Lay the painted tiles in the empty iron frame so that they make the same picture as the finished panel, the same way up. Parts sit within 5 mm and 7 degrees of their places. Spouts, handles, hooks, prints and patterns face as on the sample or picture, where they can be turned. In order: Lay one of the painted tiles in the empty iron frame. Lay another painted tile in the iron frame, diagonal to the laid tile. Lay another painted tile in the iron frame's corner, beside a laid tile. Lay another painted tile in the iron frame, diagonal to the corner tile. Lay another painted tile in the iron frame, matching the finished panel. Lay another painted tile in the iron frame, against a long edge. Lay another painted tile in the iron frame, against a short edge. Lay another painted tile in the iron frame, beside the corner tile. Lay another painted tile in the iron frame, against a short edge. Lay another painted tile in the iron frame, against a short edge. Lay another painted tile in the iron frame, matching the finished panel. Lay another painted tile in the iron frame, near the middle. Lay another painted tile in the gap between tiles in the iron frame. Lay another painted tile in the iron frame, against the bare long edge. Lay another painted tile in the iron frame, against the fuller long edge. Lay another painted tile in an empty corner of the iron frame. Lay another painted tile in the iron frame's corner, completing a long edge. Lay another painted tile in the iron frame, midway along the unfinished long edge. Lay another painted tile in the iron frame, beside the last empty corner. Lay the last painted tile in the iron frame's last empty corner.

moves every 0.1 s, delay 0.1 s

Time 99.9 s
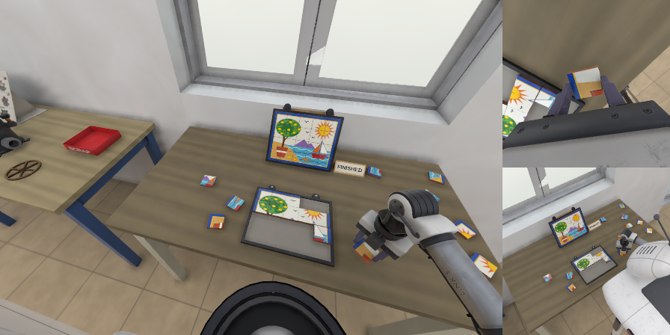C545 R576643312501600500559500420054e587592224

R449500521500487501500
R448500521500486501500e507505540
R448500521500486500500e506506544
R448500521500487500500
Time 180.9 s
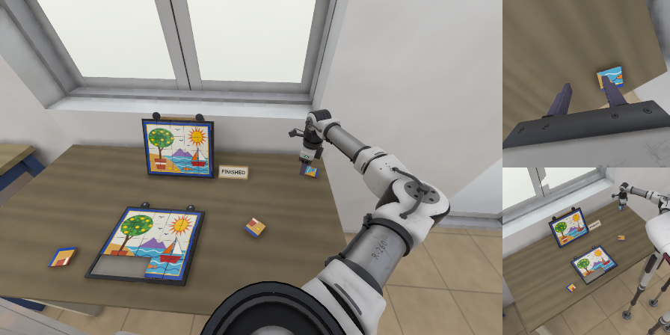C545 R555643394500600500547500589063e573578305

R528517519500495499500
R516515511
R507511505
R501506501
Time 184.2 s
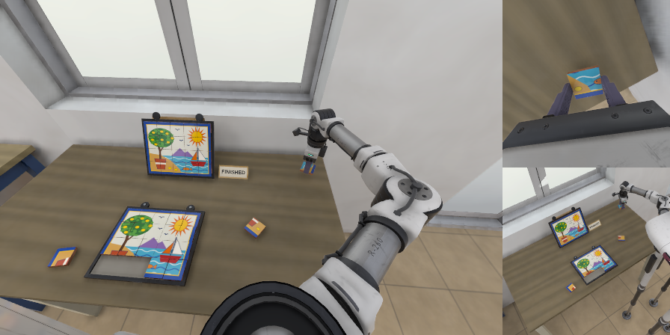C545 R553643393500600501549499587054e574577304

R453501469499511501500
R452501469500511501500
R452500469500511501500
R452500469499511500500e501503499
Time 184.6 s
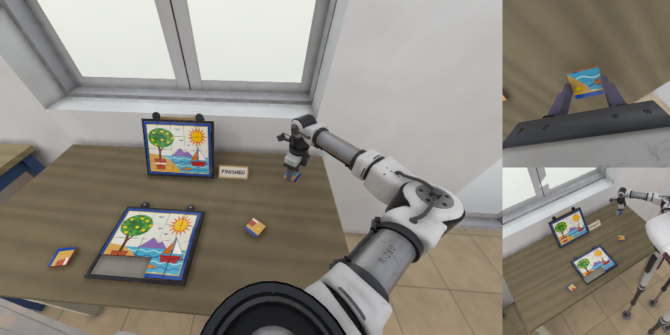C545 R534643380500600501562499578054e576576301

R452500469499511500500e499504502
R452500469500511501500e497500503
R453500469500511501500e495500507
R453500469499511500500
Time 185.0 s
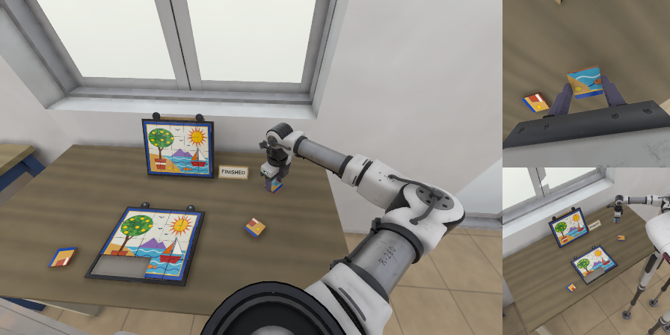C545 R514643367500600501574499567054e575576302

R452500469499511500500
R452501469500511500500
R453500469500511501500
R453500469500511501500
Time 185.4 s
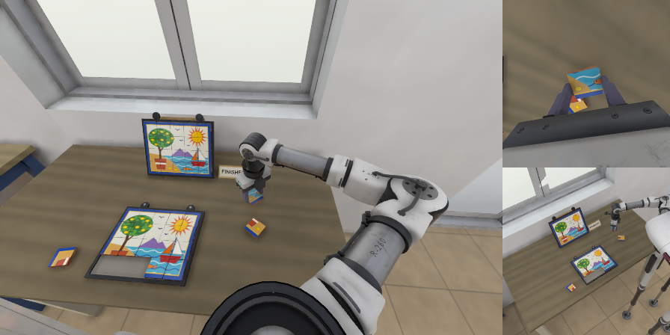C545 R494643355501600501584499555054e570576309

R453500469500511501500
R452500469500510500500
R453500470499511500500
R453500469499511500500
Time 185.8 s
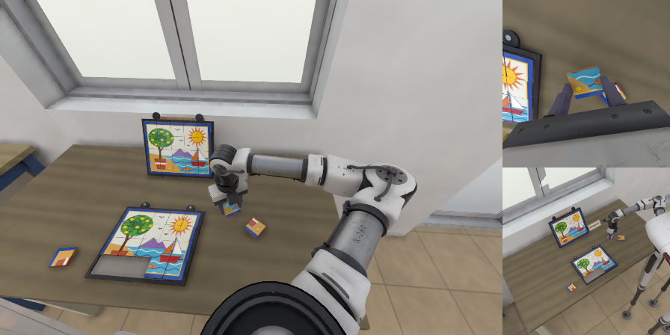C545 R474643342500600501591499542054e559577319

R453500469500511501500
R452499469500511501500e460508526
R453499469500511501500e455507525
R453500469500511500500e452506524
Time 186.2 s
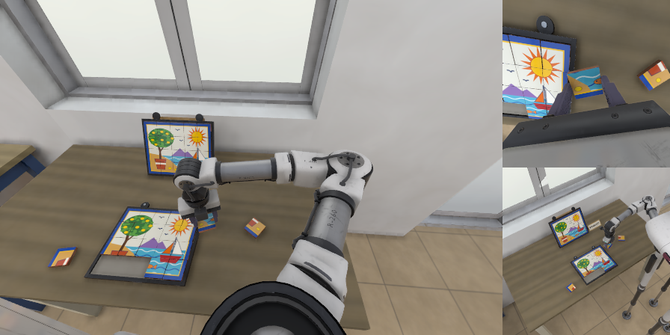C545 R455644329500600500596500526054e543580330

R453502469500511500500e448504522
R452502469499511500500e446505519
R453505469499511500500
R453506470500511501500
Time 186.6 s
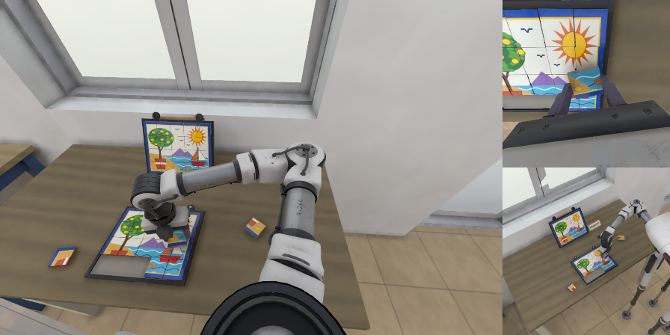C545 R435643316501600500599499511054e519581338

R455509470500510501500
R458509472500509501500
R467509478500508500500
R477508485500506500500
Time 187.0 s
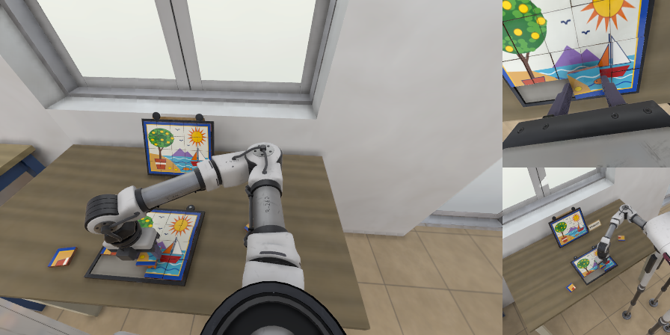C545 R419647305500600500600500498054e502583340

R487505492
R495503497
R499501499
hold
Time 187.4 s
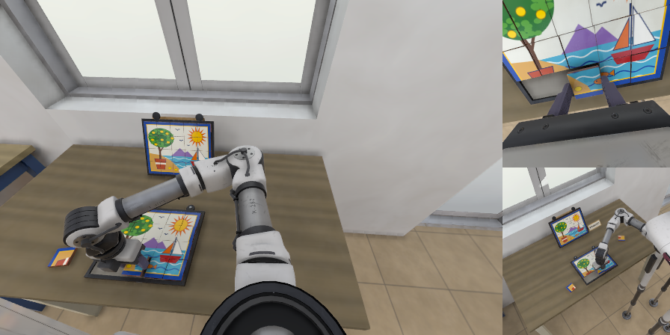C545 R412649301500600500600500493054e494585339

R500500500
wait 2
R500502500500501500500
R501503500
R501505500
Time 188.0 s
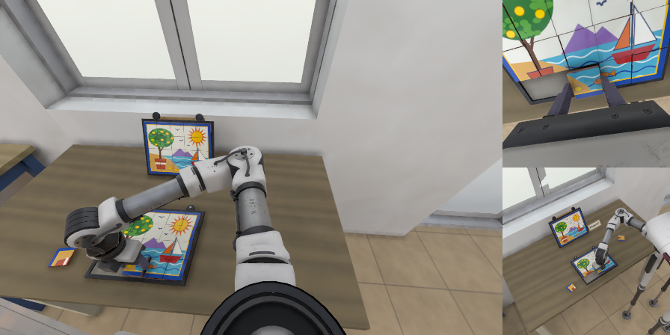C545 R413650301500600500600500492054e494585339

R500505500
R500504501
R501502502
R502502502
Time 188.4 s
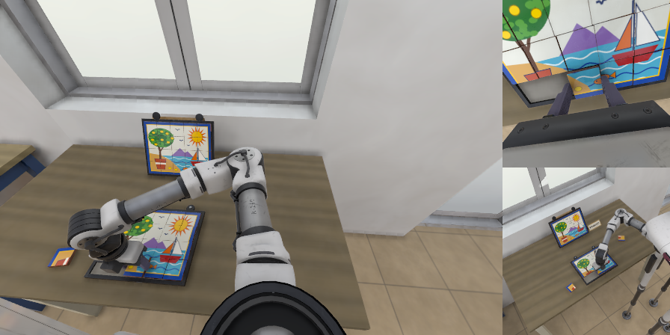C545 R413652301500600500600500492054e494586339

R501503501500500500512
hold
hold
hold
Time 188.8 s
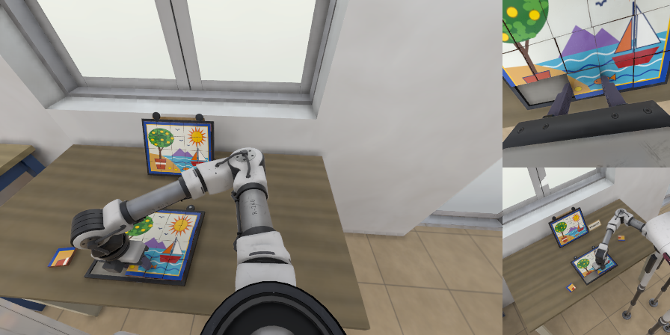C545 R413652302500600500600500492058e495587339

hold
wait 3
R500495500
R501489500500500501500
R506485502500501501500
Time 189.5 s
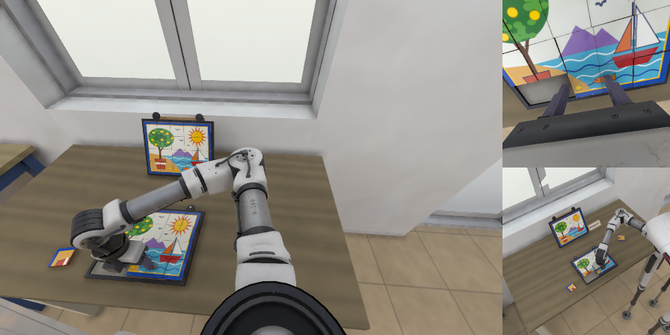C545 R413652302501600500600499492066e495586339

R513484505500503500500
R525487510500506500500
R537491514500508500500
R545496517500509500500e553501496
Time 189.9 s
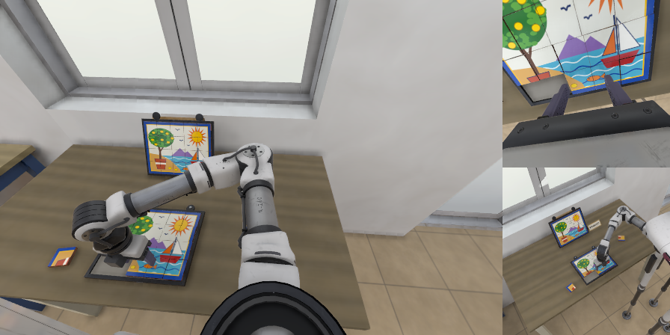C545 R421645304499600500599501486066e507583340

R548499518500510500500
R549500518500511500500
R550500518500511499500
R549500518500510499500
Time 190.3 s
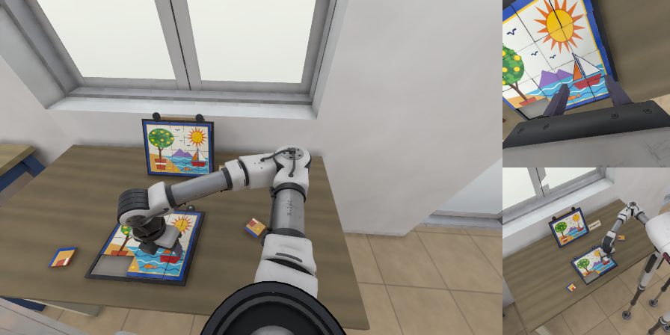C545 R440645312499600500596501472066e531583335

R549500518500510499500
R549500519500510500500
R549500519500510500500
R549501518500510499500
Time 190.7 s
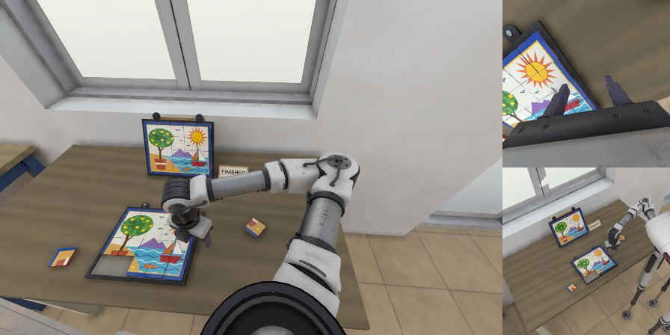C545 R458645318499600500592501460066e549582327

R549503518500510499500
R549505518500511500500
R549506518500511500500e536503459
R547507518500510499500
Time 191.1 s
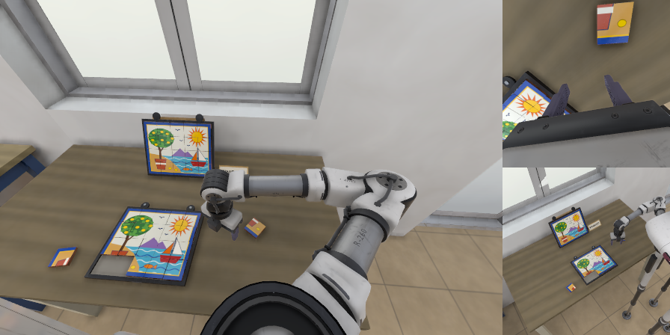C545 R479646326499600500584501447066e568580311

R543509516500509499500
R535509513500507500500
R525507509500505500500
R513505505
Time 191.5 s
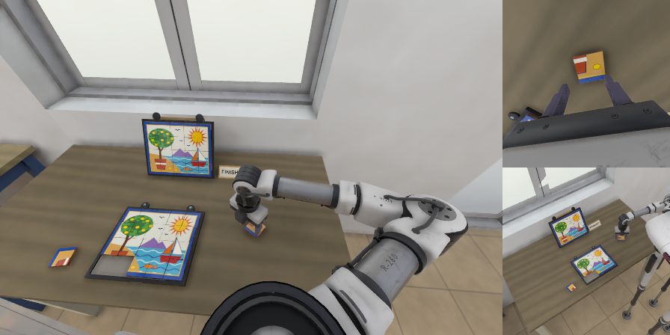C545 R498650333499600500576501435066e580581294

R505503502
R501502501
R500501500500501500500
R500500500
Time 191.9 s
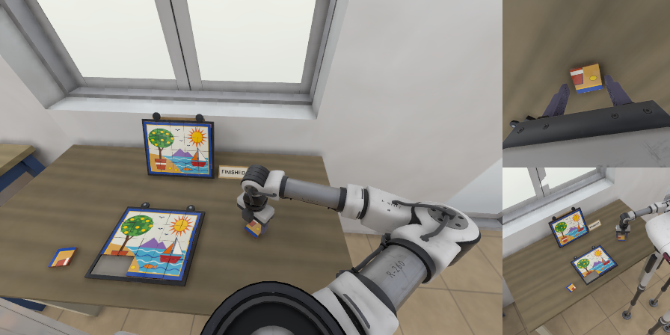C545 R500651334500600500575500434066e580582294

R500500500500500500500
hold
hold
R500503500
R501506499500499500500
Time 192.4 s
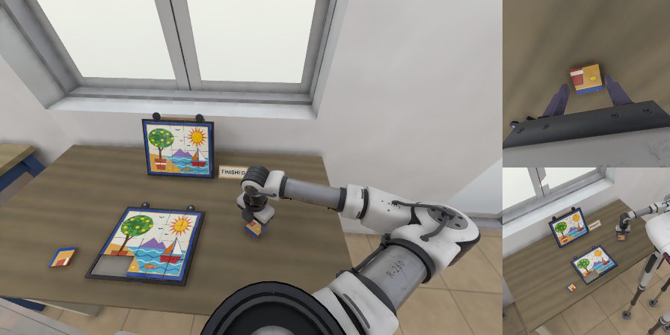C545 R500651334500600500575500434066e580582294

R501509499
R501509500
R500507500
R500504500
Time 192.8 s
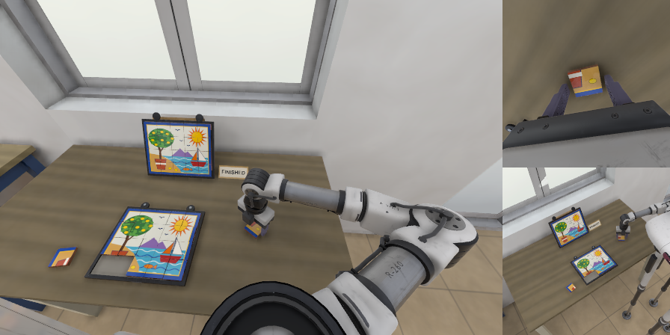C545 R500654334500600500576500435066e580583293

hold
hold
R500500500500500500479
hold
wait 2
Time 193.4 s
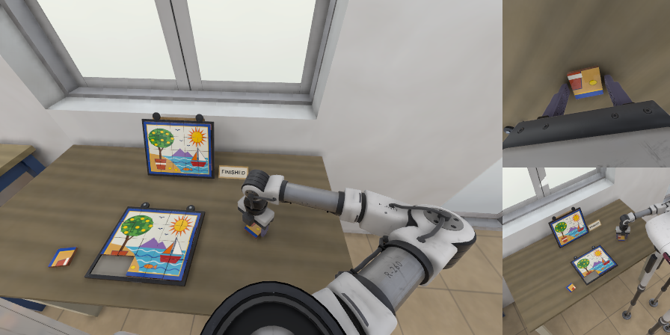C545 R500655334500600500576500435066e580584293

hold
hold
hold
hold
R500492500
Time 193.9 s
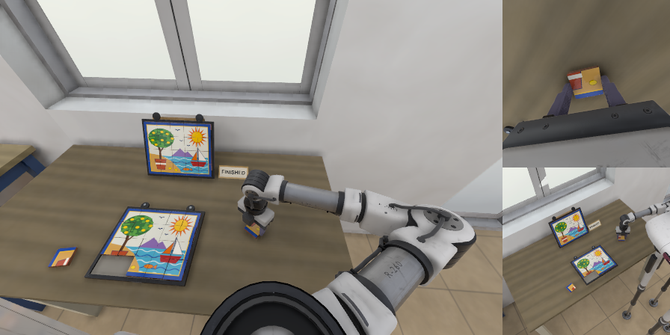C545 R500655334500600500576500435054e580584293

R499483500
R494476498500499500500
R486475496500497500500
R473480491500495500500
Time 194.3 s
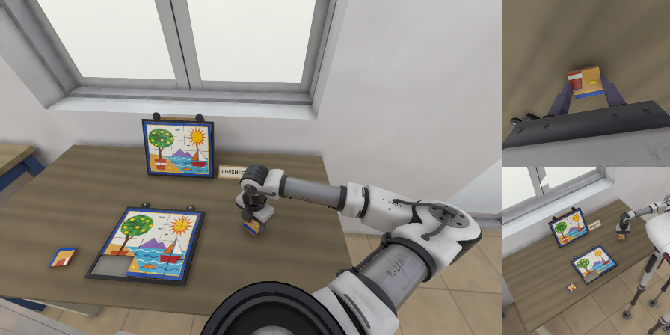C545 R499648333500600500576500435054e580581294

R460486488500493500500
R452493485500491500500
R450498484500491500500
R449500484500491500500
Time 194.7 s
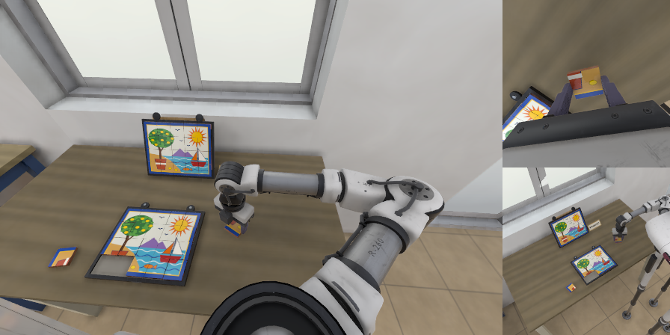C545 R480643327500600500584500445054e568578311

R448500484500491501500e457507540
R448500484500491501500e451507538
R449500484500491500500e450507535
R449500484500490500500e445503532
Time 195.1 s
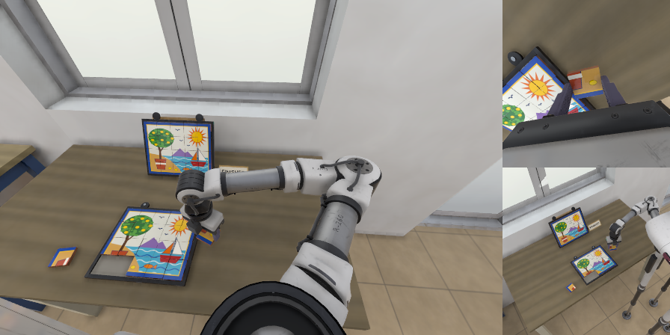C545 R461643321500600500589500455054e554579323

R449499484500491501500e444502526
R449500483499491501500
R449499484500491501500
R449503483500490500500
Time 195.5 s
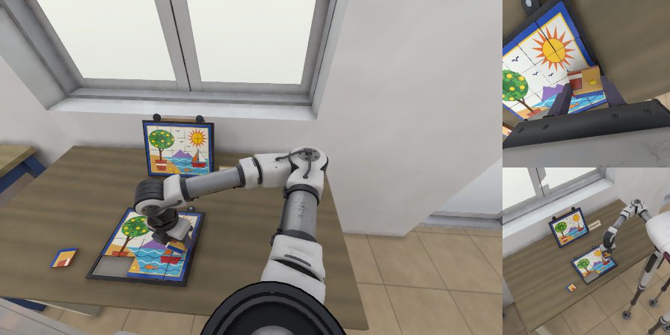C545 R437645314500600500595500469054e524583337

R448502484500491500500
R448504484500491500500
R449506484500491501500
R452509484500491501500
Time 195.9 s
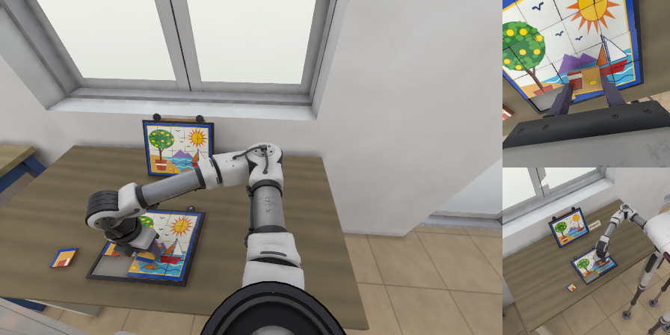C545 R418646308501600500598499481054e505583340

R455509486500492501500
R464509489500494501500
R475508492500496501500
R487506496500497500500
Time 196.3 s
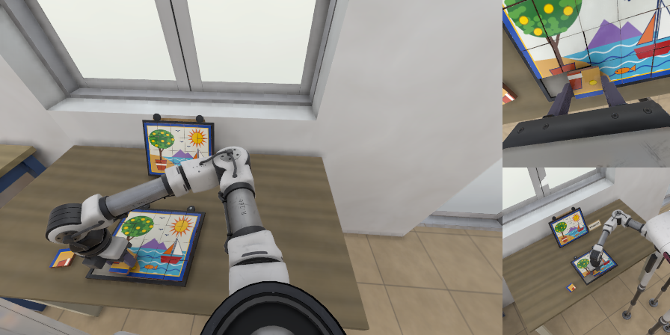C545 R401650302500600500600500491054e485585338

R494503499
hold
R500500500
hold
hold
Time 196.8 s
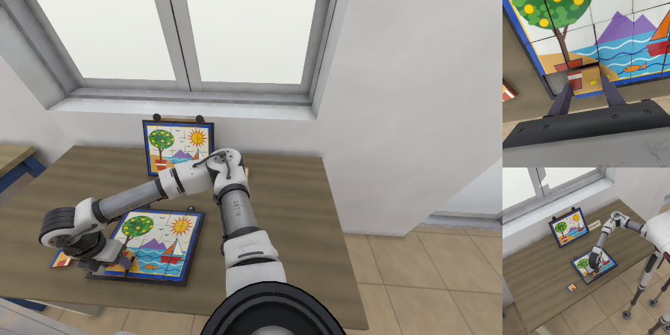C545 R399651302500600500600500493054e481586337

hold
R501501500
R501503501500501500500
R501504501
R500505501
R501504501
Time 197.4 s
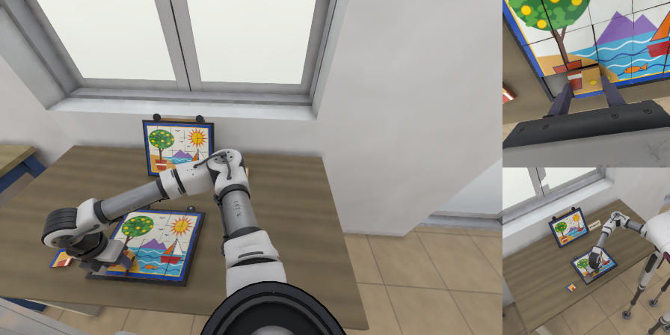C545 R399652302500600500600500492054e482586337

R501503502
R501503502
R500503501500500500512
hold
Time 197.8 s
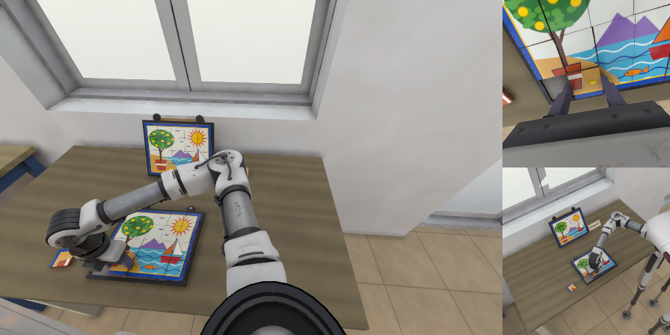C545 R399654303500600500600500492054e482587337

hold
hold
hold
hold
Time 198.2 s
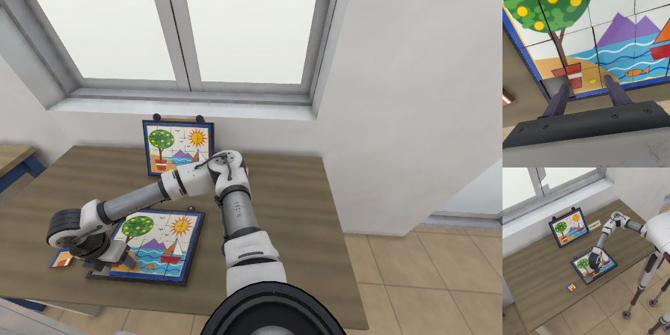C545 R399654303500600500600500492066e482587337

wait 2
R500496500
R499491500
R494488501
R486488502500498500500
R472490504500497500500
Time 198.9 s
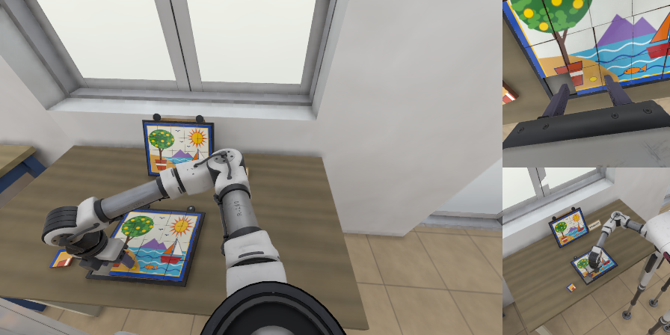C545 R398651303500600500600500492066e481586337

R459493505500496500500
R451497506500495500500
R448500507500494501500
R447503507501494501500
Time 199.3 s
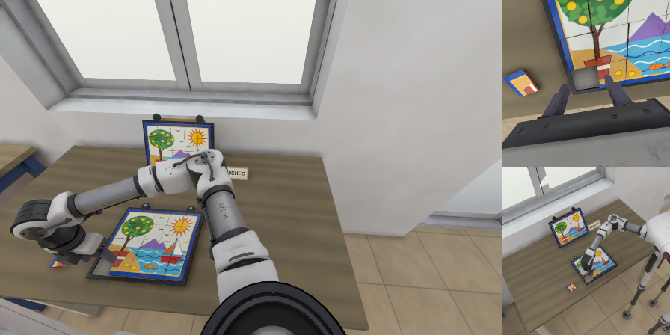C545 R381648305501600500600499499066e464584332

R447505507501494501500
R448506506500495501500
R452506506500495501500
R462506505500496500500
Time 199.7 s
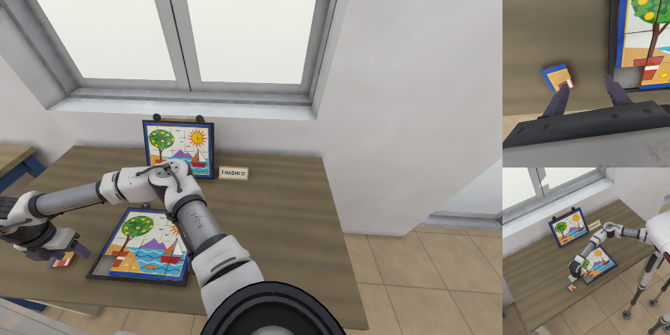C545 R362650308500600500600500506066e450584324

R473505504501497500500
R485504503
R494503502
R499502501500500501500
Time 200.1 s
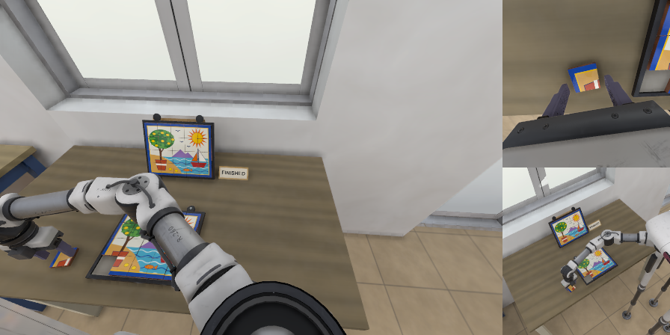C545 R349652309500600500599500510066e439585314

hold
R500500500
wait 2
R500504500
R500507500
